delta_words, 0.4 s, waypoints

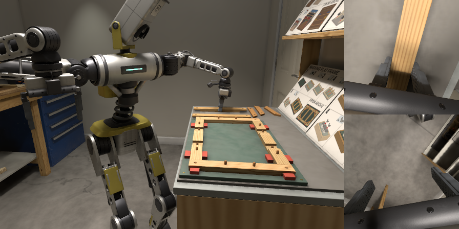R -319 188 598, 0 100 0, 80 0 60, 110. L 272 358 1295, -14 99 2, 15 0 99, 37. Base. Camera 1234, -1 29 96, 100 2 0

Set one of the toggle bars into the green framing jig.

R right 0 L up 24 near 2 close 37 B500500500
